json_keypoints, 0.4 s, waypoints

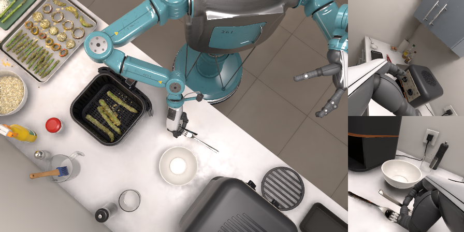R 488 -248 56, 26 35 -90, 80 -60 0, 0, tips 18 36 106, 20 52 108, 6 44 65. L 484 81 448, 44 -86 -26, -82 -51 26, 96, tips 15 12 123, 21 -106 124, 4 -106 125. Camera 639 -305 1221, -18 2 -98, 10 99 0
{"right": {"points": [456.6, -289.9, 164.1, 480.3, -242.1, 56.1, 496.3, -254.2, 56.2], "thumb": [17.7, 35.9, 106.3], "index": [19.5, 51.9, 108.0], "middle": [6.5, 44.5, 64.8]}, "left": {"points": [430.5, 183.4, 479.6, 436.0, 51.3, 462.9, 531.6, 110.0, 433.3], "thumb": [15.1, 11.9, 123.1], "index": [21.2, -105.6, 124.3], "middle": [4.1, -106.2, 125.3]}}

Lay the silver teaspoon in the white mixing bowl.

{"right": {"points": [468.5, -287.9, 235.5, 491.3, -241.6, 126.7, 507.2, -253.7, 126.8], "thumb": [18.5, 40.0, 104.5], "index": [20.0, 48.5, 106.2], "middle": [6.5, 44.6, 64.8]}, "left": {"points": [430.7, 183.2, 478.9, 436.3, 51.1, 462.4, 532.0, 109.8, 433.0]}}
